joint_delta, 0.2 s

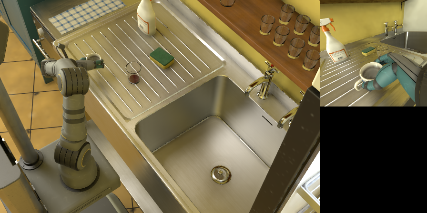R joints -32 24 47 116 92 -76 16, 353 363 978, 64 51 -57, 63 -78 0, 50, tips 12 8 105, 18 70 105, 3 70 105. Torso joints 502. Camera -120 -744 2275, 35 47 -81, 81 -59 1

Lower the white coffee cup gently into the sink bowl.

R583385510497573567394485t501514499i499490500m500493499
